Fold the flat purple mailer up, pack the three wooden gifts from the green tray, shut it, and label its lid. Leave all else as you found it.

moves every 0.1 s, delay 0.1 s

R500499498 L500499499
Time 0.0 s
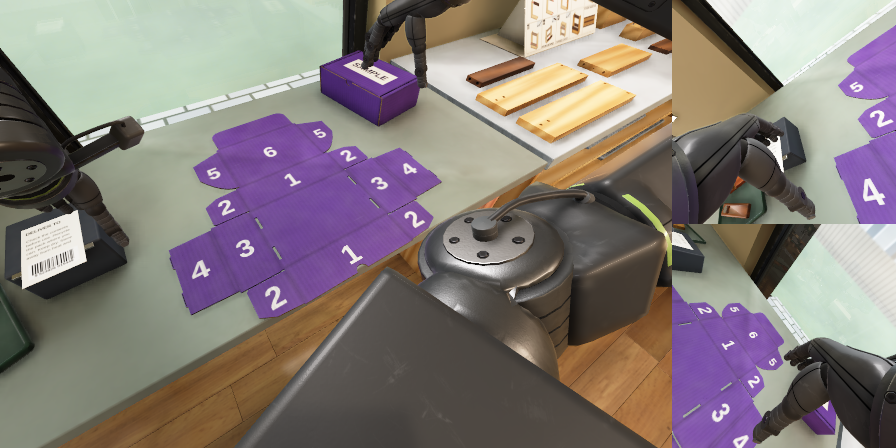C552 R524553363500600500423500564081t513490603i518589604m503590605r489590602l476588586e599529305 L429572306500600500577500436081t513510603i518411604m503410605r489410602l476412586e415504226 E450552

R500498498 L500498499
R500494498e500495501 L500494498e500495501
R500488499e500489501 L500489498e500489501
R500482499e500482500 L500482498e500482501
R500476498e500476500 L500476498e500477501
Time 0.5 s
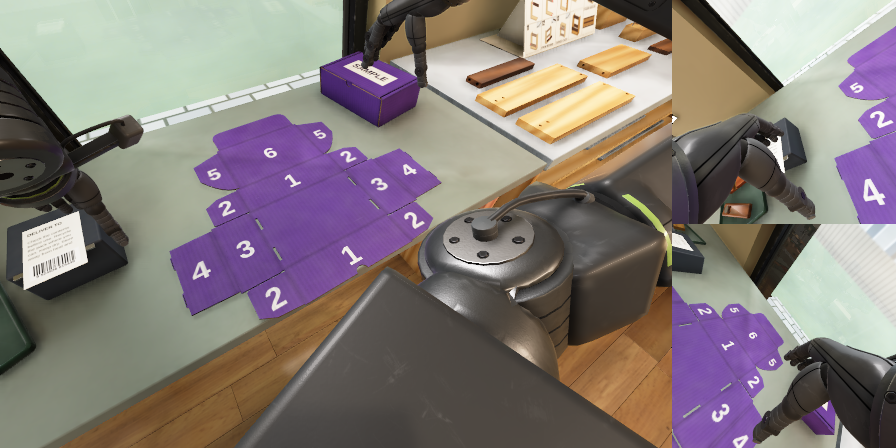C552 R524553363500600500423500564081t513490603i518589604m503590605r489590602l476588586e599529305 L429572306500600500577500436081t513510603i518411604m503410605r489410602l476412586e415504225 E450552

R500470498e500473501 L500470499e500473500
R500464498e499471502 L500465499e501470499
R500466499e499471502 L500466499e501470500
R500467499e499471501 L500467498e501470500
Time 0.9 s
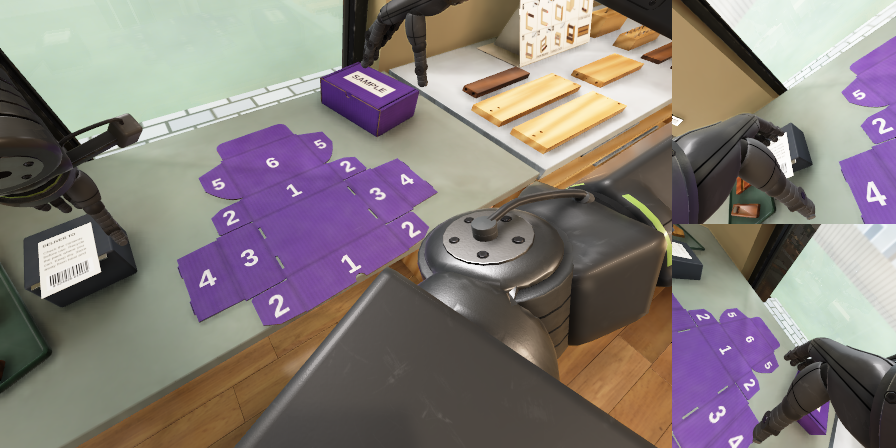C552 R524552363500600500423500564081t513490603i518589604m503590605r489590602l476588586e599529305 L429572306500600500577500436081t513510603i518411604m503410605r489410602l476412586e415504225 E450552

R500469499e500471501 L500469498e500471500
R500469498e500471500 L500470498e500471500
R500471498e500471500 L500471498e500472501
R501470498e500472500 L500471499e500472501
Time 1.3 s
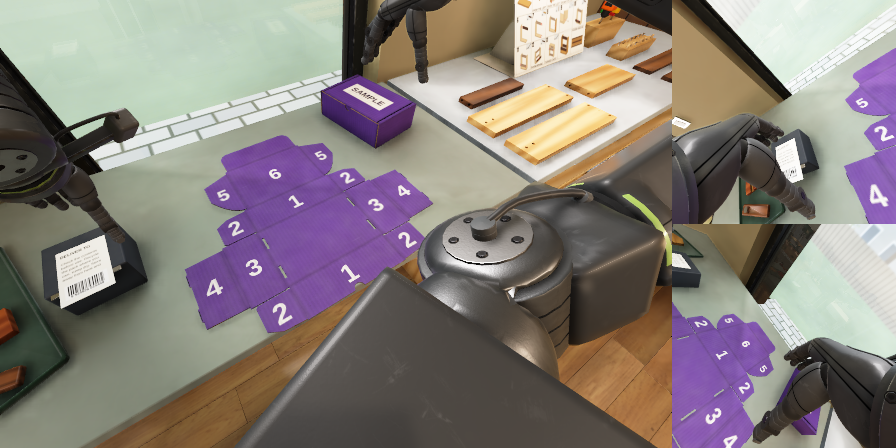C552 R524551363500600500423500564081t513490603i518589604m503590605r489590602l476588586e599529305 L429571306500600500577500436081t513510603i518411604m503410605r489410602l476412586e416504225 E450552

R501471498e500472500 L501472499e500472501
R500470498e500472500 L501471499e500472501
R500472498e500472500 L501472498e500472501
R500471499e500472501 L500471498e500472501
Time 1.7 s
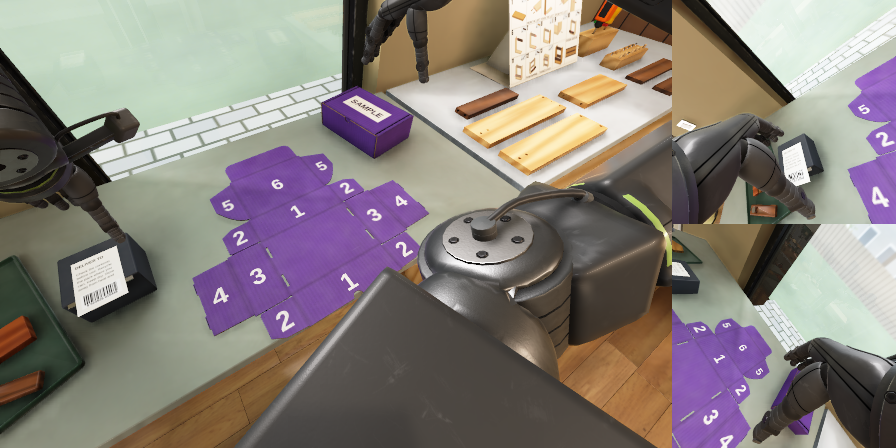C552 R524551363500600500423500564081t513490603i518589604m503590605r489590602l476588586e599529305 L429571306500600500577500436081t513510603i518411604m503410605r489410602l476412586e416504225 E450552

R500471499e500472501 L500471498e500472501
R500470498e500471501 L500471498e500472501
R500471498e500471500 L500471498e500471501
R500471498e500471500 L500471498e500471501
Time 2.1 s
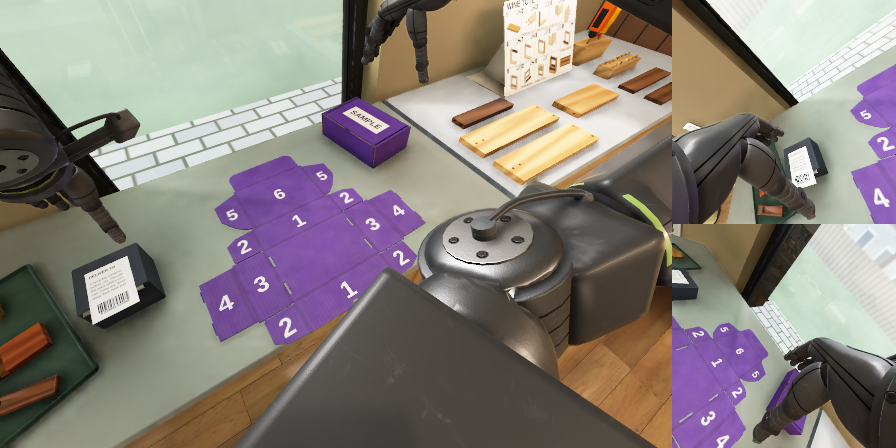C552 R524551363500600500423500564081t513490603i518589604m503590605r489590602l476588586e599529305 L429571306500600500577500436081t513510603i518411604m503410605r489410602l476412586e416504225 E450552

R500471498e500471500 L500471498e501471501
R500470498e500472500 L500471499e501472501
R500471498e500473501 L500471499e501473501
R501472498e500473500 L500473499e500473501
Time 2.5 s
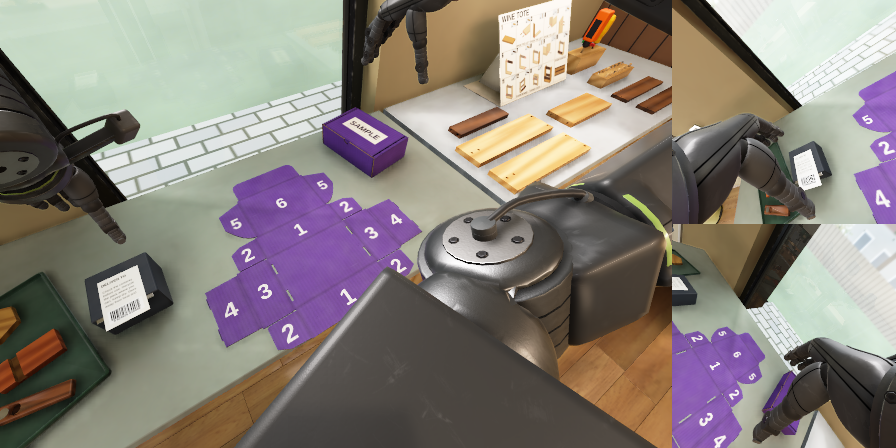C552 R524551363500600500423500564081t513490603i518589604m503590605r489590602l476588586e599529305 L429571306500600500577500436081t513510603i518411604m503410605r489410602l476412586e416504225 E450552

R500475498e500473500 L500475498e500473502
R500479498e501474499 L500479498e499475503
R500484498e501480499 L500484498e500481502
hold
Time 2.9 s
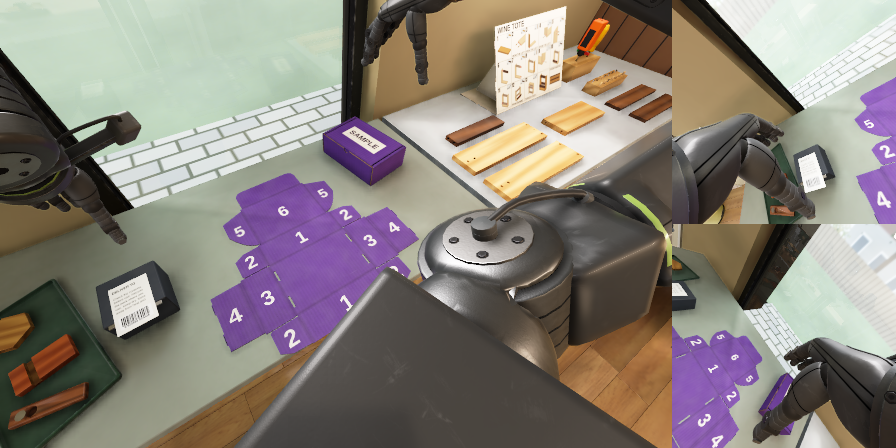C552 R524552363500600500423500564081t513490603i518589604m503590605r489590602l476588586e599529305 L429572306500600500577500436081t513510603i518411604m503410605r489410602l476412586e416504225 E450552

hold
hold
hold
hold
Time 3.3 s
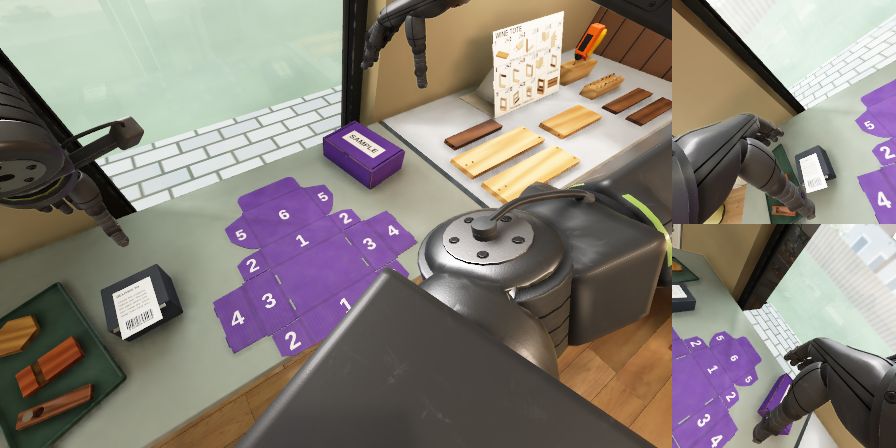C552 R524553363500600500423500564081t513490603i518589604m503590605r489590602l476588586e599529304 L429572306500600500577500436081t513510603i518411604m503410605r489410602l476412586e416504225 E450552

B499497498
B497489490
B494478480
B490468470
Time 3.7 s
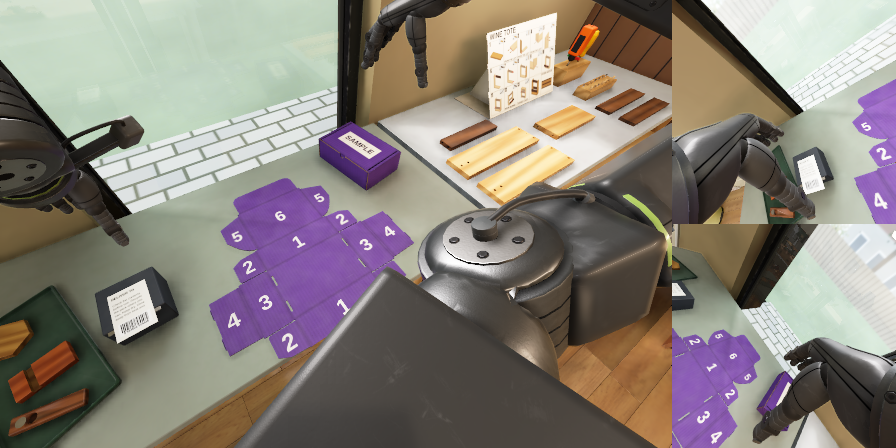C552 R525552363501600500423500564081t513490603i518589604m503590605r489590602l476588586e600529306 L430572306501600500577500436081t513510603i518411604m503410605r489410602l476412586e417504225 E450552

B487459463
R507501503 B485453457
B484449454
B484449453
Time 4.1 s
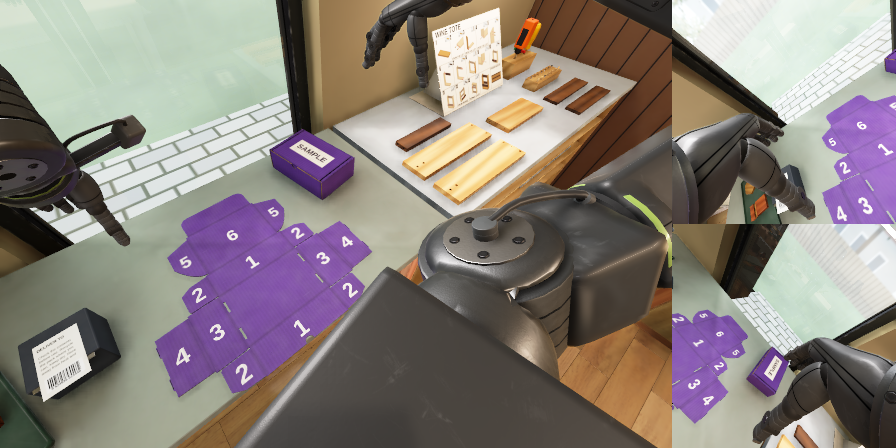C552 R525553362500600500423500564081t513490603i518589604m503590605r489590602l476588586e596529304 L430572306500600500577500436081t513510603i518411604m503410605r489410602l476412586e414504222 E450552

B485452455
B486457460
B489464467
B492473476
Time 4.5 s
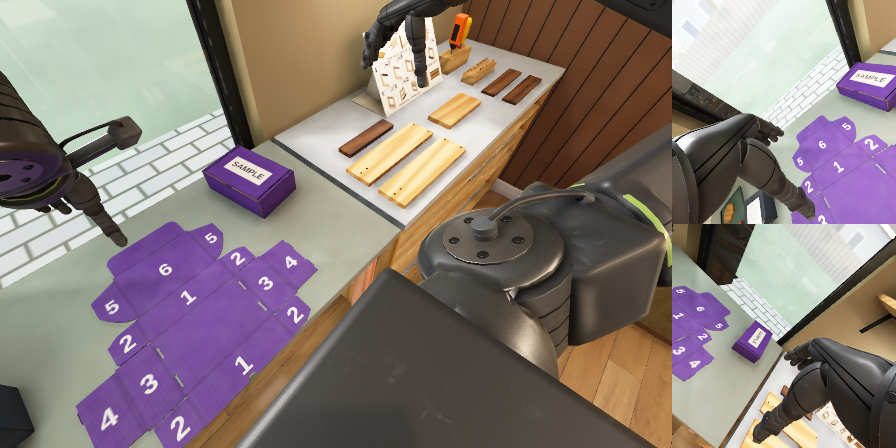C552 R524553362500600500423500564081t513490603i518589604m503590605r489590602l476588586e596529303 L429572306500600500577500436081t513510603i518411604m503410605r489410602l476412586e413504222 E450552

B496485486
hold
hold
hold
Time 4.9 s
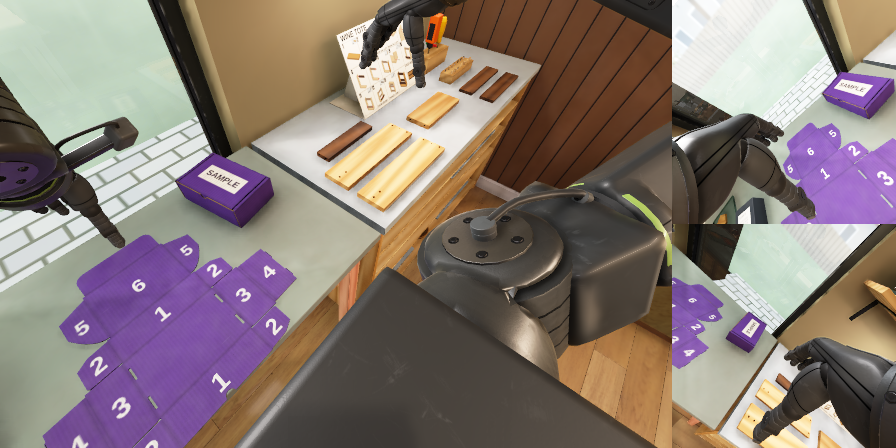C552 R523553362500600500423500564081t513490603i518589604m503590605r489590602l476588586e598529304 L428572305500600500577500436081t513510603i518411604m503410605r489410602l476412586e414504224 E450552

hold
hold
hold
hold
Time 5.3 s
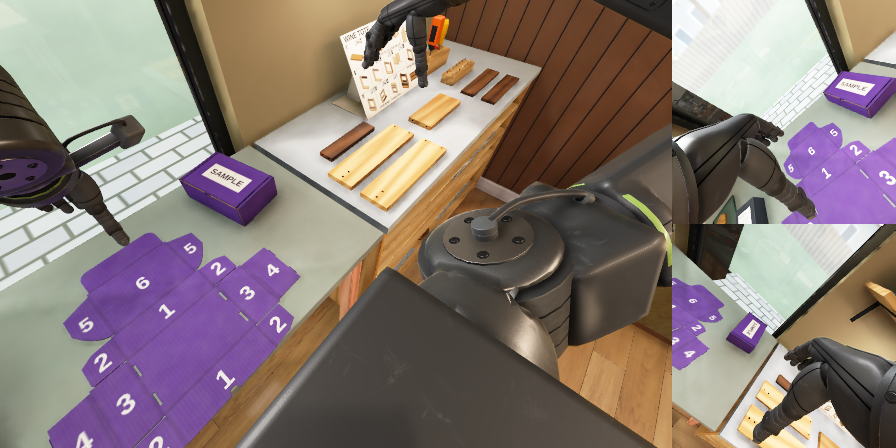C552 R525553363500600500423500564081t513490603i518589604m503590605r489590602l476588586e600529305 L429572306500600500577500436081t513510603i518411604m503410605r489410602l476412586e416504226 E450552

hold
hold
E505500
R501499499 E525500
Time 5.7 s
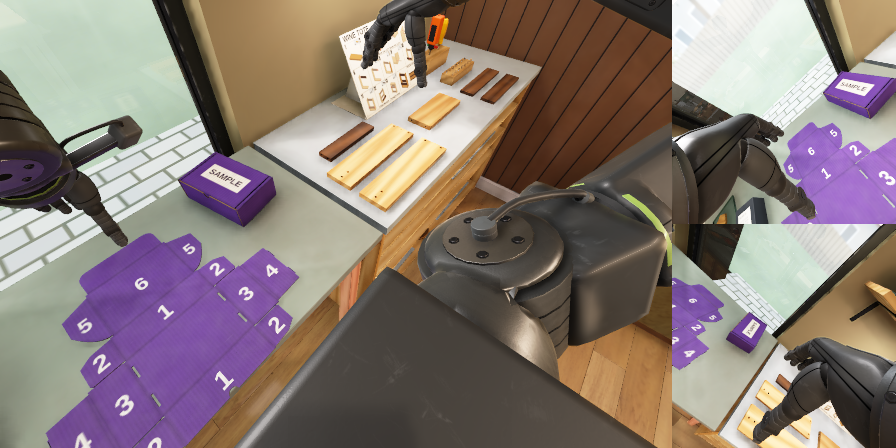C552 R524553362500600500423500564081t513490603i518589604m503590605r489590602l476588586e599529305 L429572306500600500577500436081t513510603i518411604m503410605r489410602l476412586e416504225 E450552

E556500
L502499499 E590500
E616500
E629499
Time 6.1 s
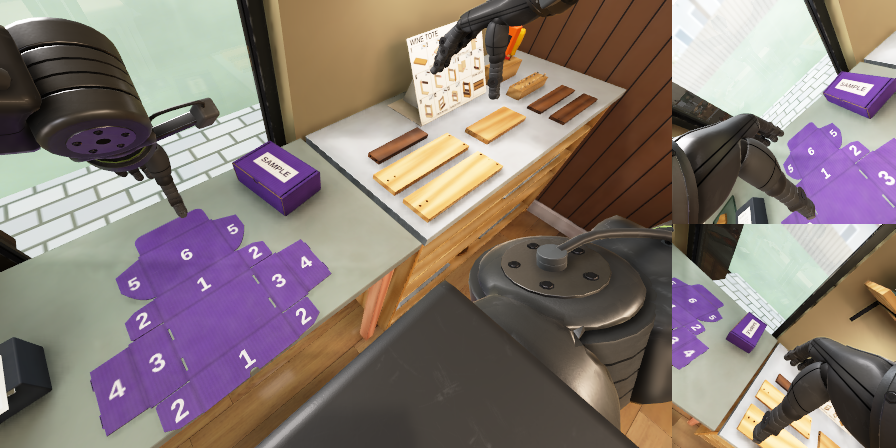C552 R557553353500600500442500581081t513490603i518589604m503590605r489590602l476588586e615529278 L451572322500600500558500419081t513510603i518411604m503410605r489410602l476412586e417504248 E465552

E626499
E607499
E575500
hold
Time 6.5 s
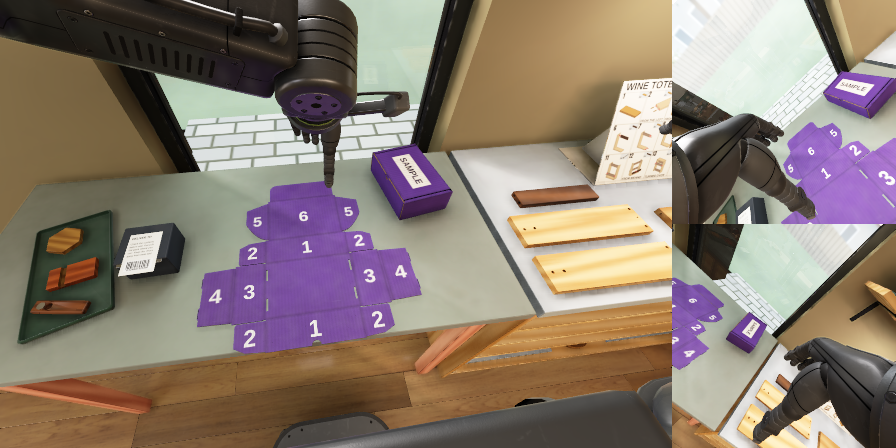C552 R611553310500600500490500599081t513490603i518589604m503590605r489590602l476588586e624529216 L503572336500600500510500401081t513510603i518411604m503410605r489410602l476412586e437504288 E494552

hold
hold
hold
hold
hold
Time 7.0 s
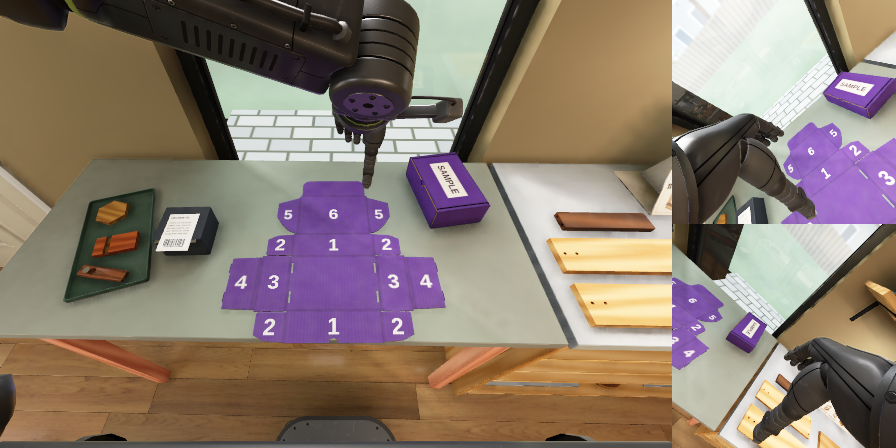C552 R618553299500600500500500600081t513490603i518589604m503590605r489590602l476588586e621529204 L513572336500600500500500400081t513510603i518411604m503410605r489410602l476412586e443504294 E500552

hold
Lm500501500
Li498500500m500513500r500507501l500501501
Li497500500m500540488r500532497l501517506
Li496500500m501546471r501553476l505544499
Li497500500m502535461r502546460l506553476
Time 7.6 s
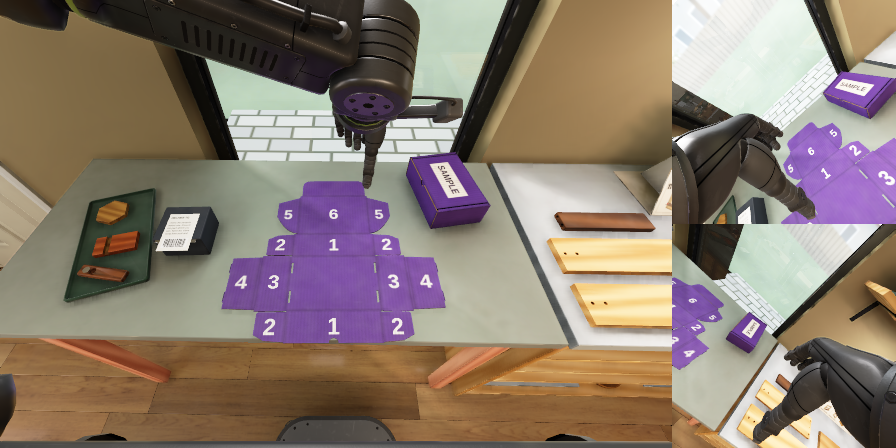C552 R618553299500600500500500600081t513490603i518589604m503590605r489590602l476588586e621529204 L513572336500600500500500400073t513510603i515411604m503439600r490431602l477423590e443504294 E500552

Lm502515469r501523459l504535460
hold
Ll500500485
Lr500499497l501500498
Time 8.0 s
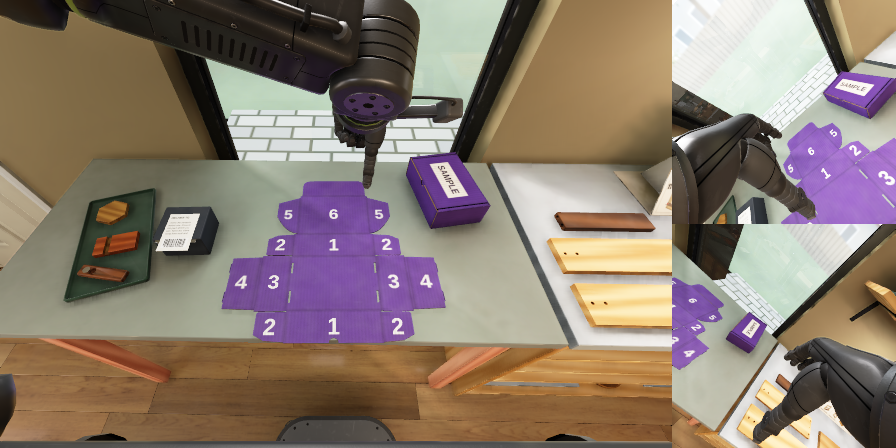C552 R618553299500600500500500600081t513490603i518589604m503590605r489590602l476588586e621529204 L513572336500600500500500400061t513511603i513412604m505463563r491466558l482468553e443504294 E500552

R493504500500498500500t500505501i500495501m500495500r500495500l500497502 L495504497501502500500t500495501i500505501r500500498l501500498
R484511502500495500500 L489513493501505501500t500491500i499511497
R471523506500490500500i500494501m500495500r500495500l500497502 L479527487502510501500t500488495i500512493
R456535510500486500500t500504500i500496500m500495500r500495500l500496502 L468541482504516502500t500487489i500510489l500500499
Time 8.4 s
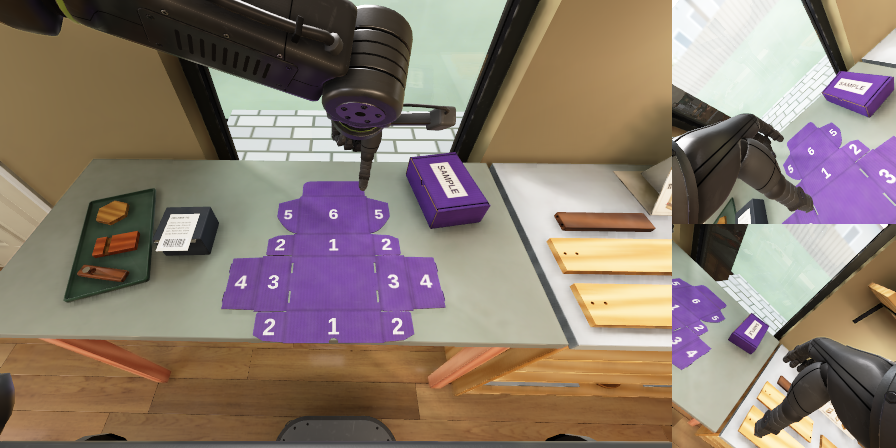C552 R615555300500600500497500600078t513494604i518584605m503585605r490585602l476585587e621530205 L512575335499600501497501400049t513504604i513421605m505463563r491466555l482468551e441504294 E500552

R445544513500482500500t500511502i500495501m500498500 L460551478505520502500t500489487i500508488
R439550514500480500500t500502500i500499500m500498500r500499500l500499500 L456557475505522502500t500492495i500502499e460522505
R437551514501479500500t500508501i500496500m500498500r500499500l500499500 L455559472504523502500t500488499i501512497m500500498r500500498l500500498e459528505
R437552514501478501500t501517500i500491501m500494500 L456560471504523502500t500498498i500502498m500501500r501500500l500499500e453540506
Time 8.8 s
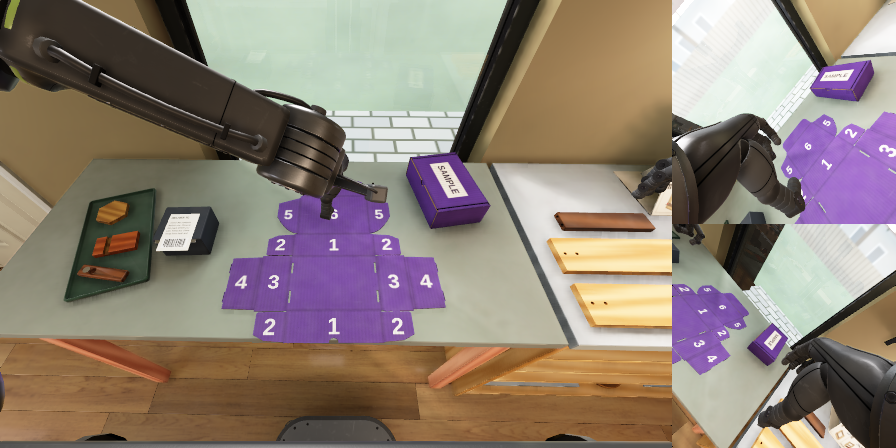C552 R599569304501600499478501598068t513500605i518580606m503582605r490582602l476582589e625532210 L500591329498600507477506403031t513490593i513430595m505463563r491466555l482468550e431509296 E500552

R437552514501478501500t500502500i500499500m500498500 L457560470504523502500t500493498i501508497m500500499r500500499l500500499e441561505
R437552514501478501500t500492499i500504499m500501500l501498501 L456560471505523503500t500504497i500496498m500500501r500500501l500500501e430581498
R436552514500478501500 L455559472505523502500e424589483
R435552514500478500500 L454559473506523502500t500504499e426589466
